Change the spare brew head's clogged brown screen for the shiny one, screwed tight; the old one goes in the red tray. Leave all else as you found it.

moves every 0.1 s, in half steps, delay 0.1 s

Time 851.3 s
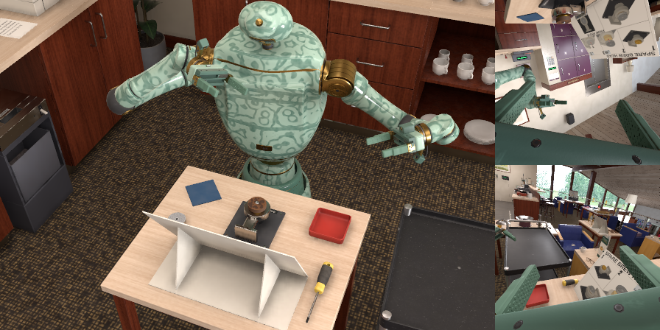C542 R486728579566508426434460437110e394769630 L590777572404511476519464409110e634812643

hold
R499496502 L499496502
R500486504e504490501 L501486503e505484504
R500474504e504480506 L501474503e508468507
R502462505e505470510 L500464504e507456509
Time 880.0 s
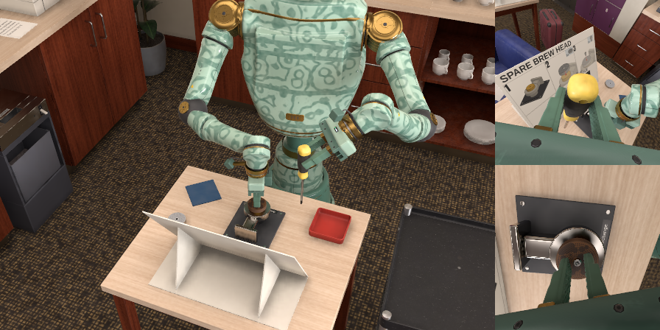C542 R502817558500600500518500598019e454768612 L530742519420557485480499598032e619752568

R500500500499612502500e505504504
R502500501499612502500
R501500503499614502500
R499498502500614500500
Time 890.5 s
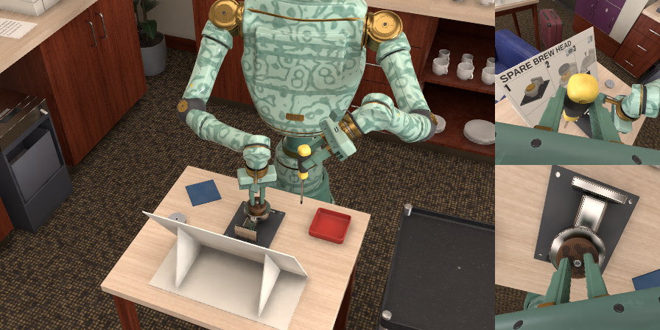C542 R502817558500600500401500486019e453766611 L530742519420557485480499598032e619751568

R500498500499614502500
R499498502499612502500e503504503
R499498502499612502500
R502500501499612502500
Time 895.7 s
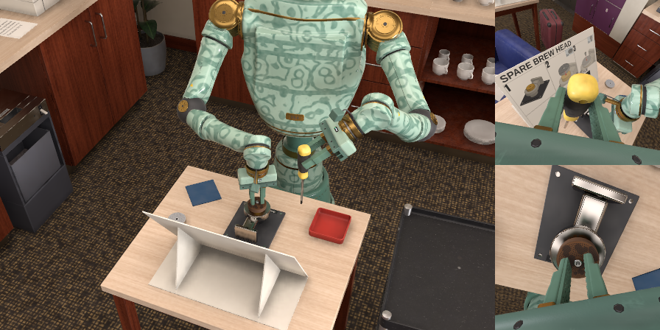C542 R503817558500600500400500497019e453766611 L530742519420557485480499598032e619751568

R499500502499612502500
R501500503497612501500
R500498500497612501500
R500500500500614500500
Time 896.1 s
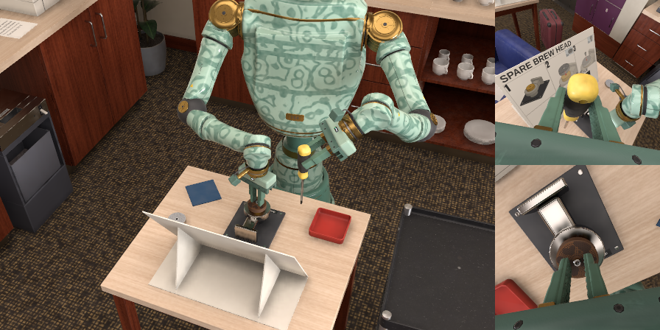C542 R503817558500600500423500564019e453767611 L530742520420557485480499598032e619752568

R500500500500614500500e506504502
R500498500499614502500
R499498502499612502500
R499500502499612502500
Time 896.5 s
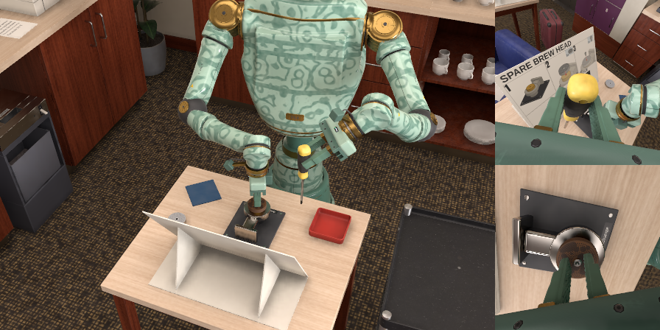C542 R503817558500600500508500600019e453767611 L530742519420557485480499598032e619751568

R499500502499612502500e503506503
R500498500500612500500
R502498501500612500500
R502500501499612502500
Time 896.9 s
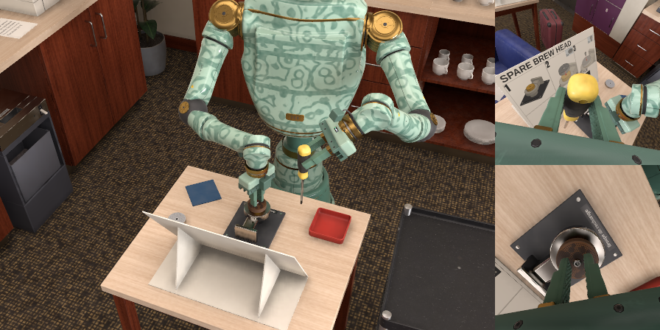C542 R502817558500600500579499561019e454768612 L530742519420557485480499598032e619752568

R501500503499612502500e505504504
R499498502499614502500
R500498500499614502500
R500500500497612501500
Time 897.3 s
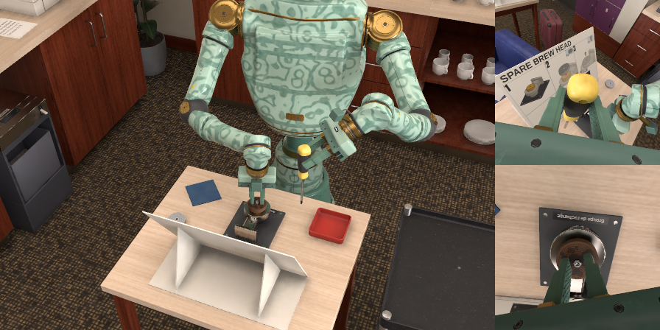C542 R502817558500600501598500482019e454768612 L531742520420557485480499598032e619751568

R500500500497612501500e502508505
R499500502500612500500
R501498503500602500500
R500498500500564500500
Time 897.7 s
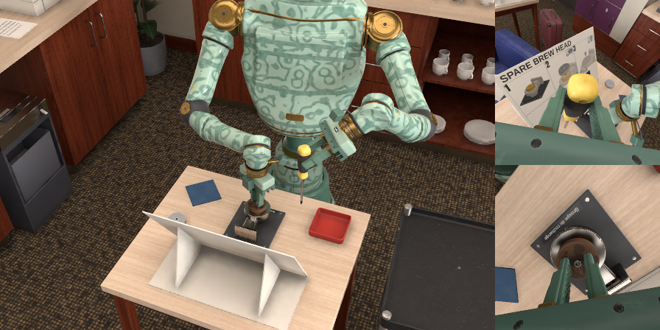C542 R502817558500600501554500416019e455769612 L530742520420557485480499598032e619752568

R500498500500524500500
hold
hold
hold
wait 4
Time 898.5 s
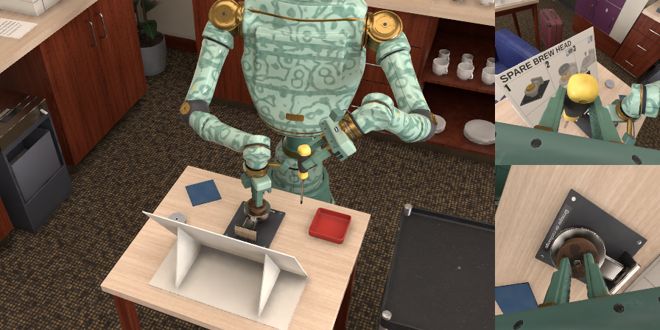C542 R502817558500600501537501407019e455769612 L530742519420557485480499598032e619752568

R501498503500456500490
R501498503500410500500
R499498502501390498500e499500502
R499498502501388498497
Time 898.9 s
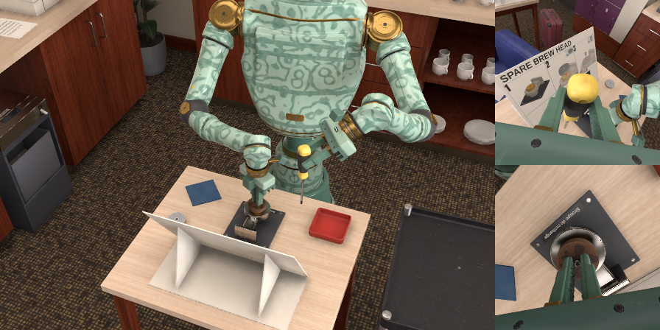C542 R503817558500600500564500423010e455768612 L530742519420557485480499598032e619752568

R499498502501386498500
R499498502500386500500
R501498503500388500500
R502498501501386498500e500500500
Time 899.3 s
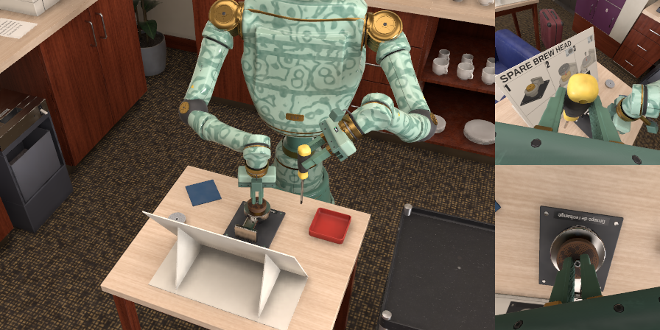C542 R502817558500600500600500506010e454768612 L530742519420557485480499598032e619751568

R502498501503386499500
R502498501501388498500
R501498503501388498500
R501498503501388498500e500500500
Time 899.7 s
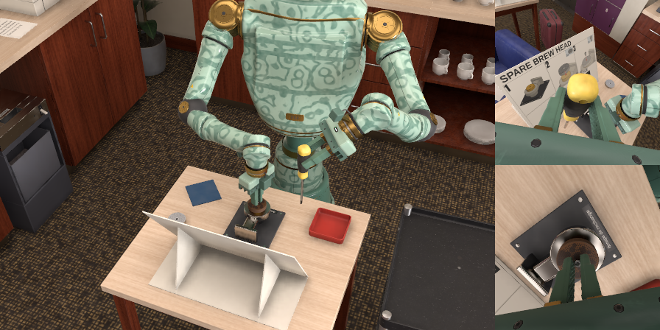C542 R502816558500600500570500572010e454767612 L530742520420557485480499598032e618752568

R501498503501386498500
R503498503501386498500
R503498503500388500500
R503498503500388500500e501500498
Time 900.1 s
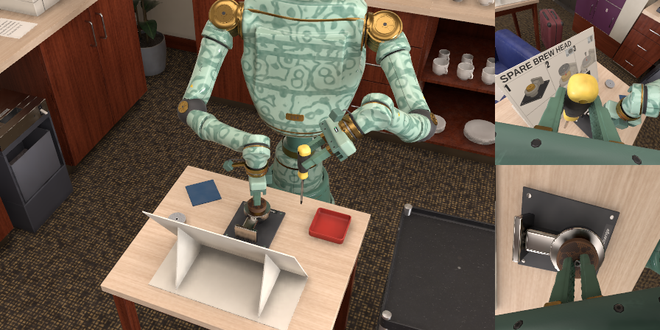C542 R502816558500600500483500599010e453767611 L530742519420557485480499598032e619751568

R503498503503386499500
R503498503503386499500
R503498503501386498500
R502498505501388498500e501502503
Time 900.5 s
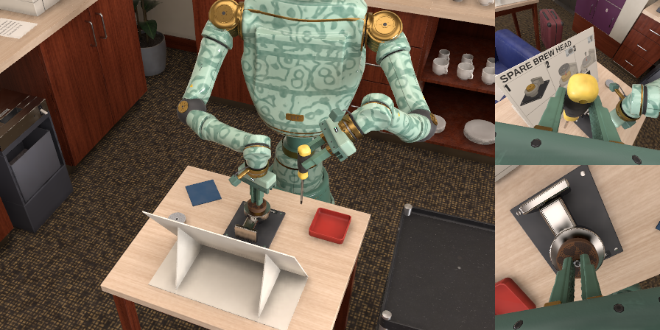C542 R502816558500600500415500553010e453766611 L530742519420557485480499598032e619752568

R500498504503388499500
R500498504503386499500
R500498504501386498500
R500500504501388498500e499502502
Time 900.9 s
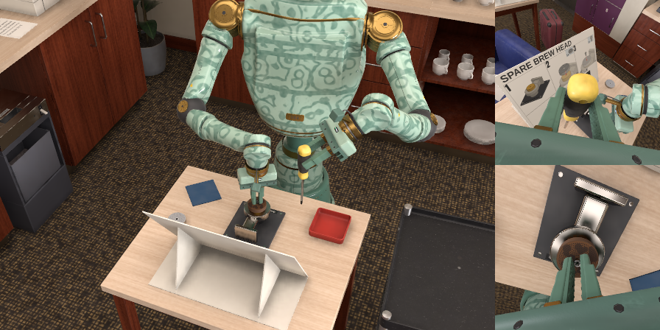C542 R503816558500600500404500473010e453766611 L531742519420557485480499598032e619751568

R500500504503388499500
R500500504503398499500
R500500504503436499500
R499500504500476500500
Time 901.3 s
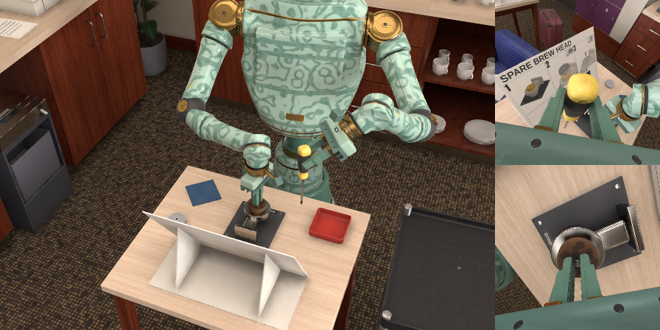C542 R503816558500600500450500414010e452766611 L531742519420557485480499598032e619752568

hold
hold
R499498502
R499494502
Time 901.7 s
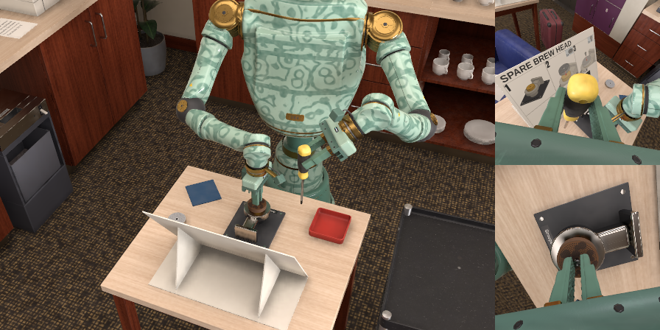C542 R503816558500600500454500411010e452766611 L531742519420557485480499598032e619751568

R499490504
R499490502
hold
hold
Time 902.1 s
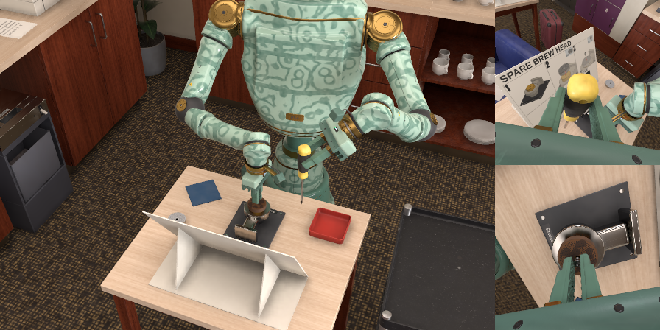C542 R502814559500600500453500411010e452765610 L530742520420557485480499598032e619751568

R500498500
R499484502
R495472502500506500500
R470480501500520500500
R440494501502536501500e464496521
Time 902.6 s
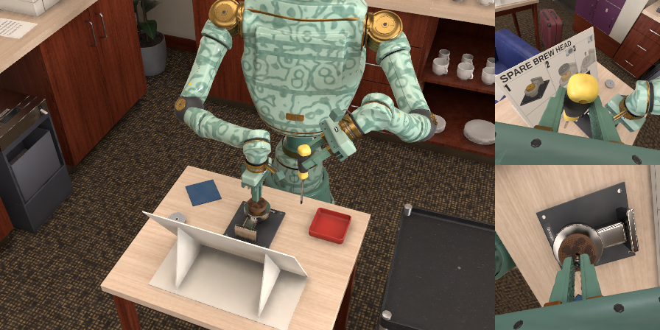C542 R502812559500600500453500412010e451764609 L530742519420557485480499598032e619751568

R414510502502546501500
R401520501500548500500
R397526502500548500500
R397526502499548502500
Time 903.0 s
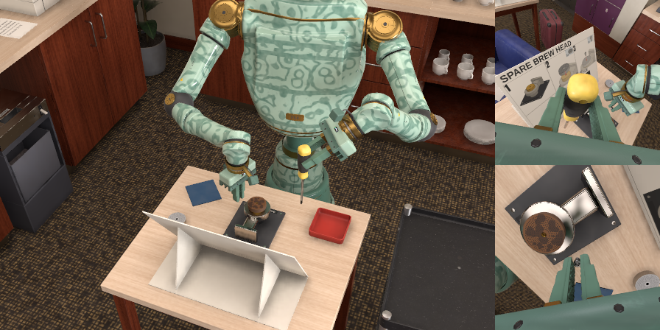C542 R485813559500600501427501431010e441763616 L530742519420557485480499598032e619751568

R397526502499548502500
R397526502499548502500
R396528504500548500500
R397526502499548502500
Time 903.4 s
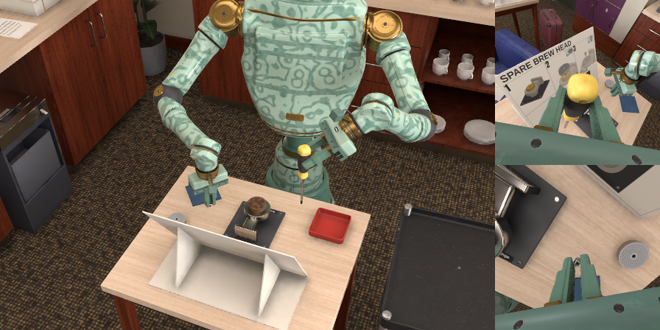C542 R463819558500600500408500461010e432762624 L530742519420557485480499598032e619751568

R401526501499548502500
R412526501499544502500
R439526503499534502500
R471524502499522502500
